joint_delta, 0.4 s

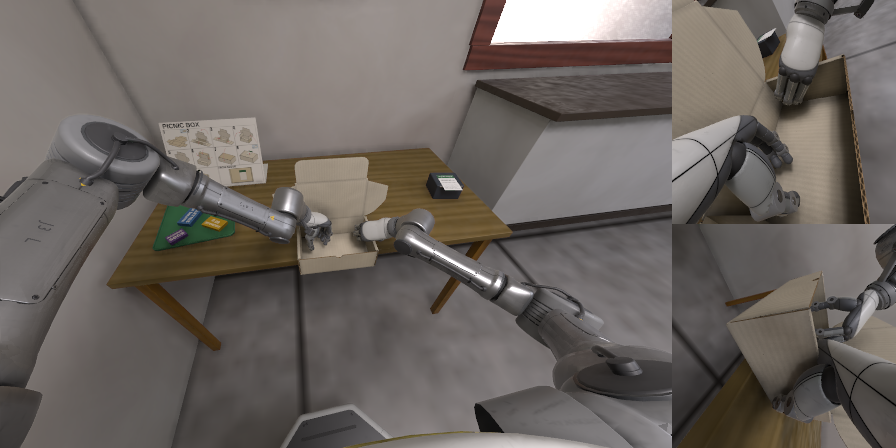R joints 22 46 -35 107 50 -42 -56, 672 -237 827, 66 -7 -75, 10 100 -1, 4, tips 18 46 134, 24 65 133, 7 66 134, -11 67 131. L joints 95 26 -122 92 61 -18 57, 648 -53 847, -7 10 -99, -57 81 13, 38, tips 14 -22 134, 26 -74 136, 6 -79 135, -12 -80 131. Torso joints 742. Base. Head -11 44. Camera 136 -18 1443, 70 -13 -70, -19 -98 0

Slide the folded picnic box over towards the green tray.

R492495500496494518489496t505536480i499489496m499491496r500495499 L533617548645392421585516t499508500i499488500m500492500r500492500 T501 B500500500
